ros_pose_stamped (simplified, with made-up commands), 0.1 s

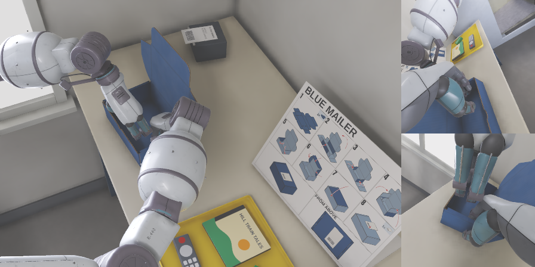R 726 20 30, -7 -7 -100, 14 99 -8, 4, tips 22 43 152, 30 66 154, 6 68 153. L 664 86 120, 19 15 -97, -12 98 13, 33, tips 21 -30 153, 30 -84 155, 6 -84 155. Base. Camera 300 -715 1141, 38 50 -77, 80 -61 0
right_pose: {position: {x: 0.7262, y: 0.0201, z: 0.0296}, orientation: {x: -0.073, y: -0.996, z: 0.037, w: 0.033}}
right_gripper: {position: 0.0038}
right_thumb: {thumb_x: 0.0225, thumb_y: 0.0427, thumb_z: 0.1523}
right_index: {index_x: 0.0305, index_y: 0.0659, index_z: 0.1538}
right_middle: {middle_x: 0.0059, middle_y: 0.0679, middle_z: 0.1531}
left_pose: {position: {x: 0.6643, y: 0.0861, z: 0.1203}, orientation: {x: -0.051, y: 0.991, z: 0.071, w: 0.102}}
left_gripper: {position: 0.0334}
left_thumb: {thumb_x: 0.0212, thumb_y: -0.0303, thumb_z: 0.1530}
left_index: {index_x: 0.0299, index_y: -0.0841, index_z: 0.1547}
left_middle: {middle_x: 0.0060, middle_y: -0.0841, middle_z: 0.1547}
base: {forward: 0.0000, left: 0.0000, turn_left: 0.000}

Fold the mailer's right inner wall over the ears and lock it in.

right_pose: {position: {x: 0.7258, y: 0.0193, z: 0.0259}, orientation: {x: -0.073, y: -0.996, z: 0.039, w: 0.036}}
right_gripper: {position: 0.0000}
right_thumb: {thumb_x: 0.0243, thumb_y: 0.0673, thumb_z: 0.1427}
right_index: {index_x: 0.0291, index_y: 0.0500, index_z: 0.1466}
right_middle: {middle_x: 0.0067, middle_y: 0.0616, middle_z: 0.1502}
left_pose: {position: {x: 0.6596, y: 0.0597, z: 0.1143}, orientation: {x: -0.056, y: 0.990, z: 0.069, w: 0.111}}
left_gripper: {position: 0.0324}
left_thumb: {thumb_x: 0.0212, thumb_y: -0.0293, thumb_z: 0.1530}
left_index: {index_x: 0.0299, index_y: -0.0831, index_z: 0.1547}
left_middle: {middle_x: 0.0060, middle_y: -0.0834, middle_z: 0.1547}
base: {forward: -0.0001, left: 0.0000, turn_left: 0.000}
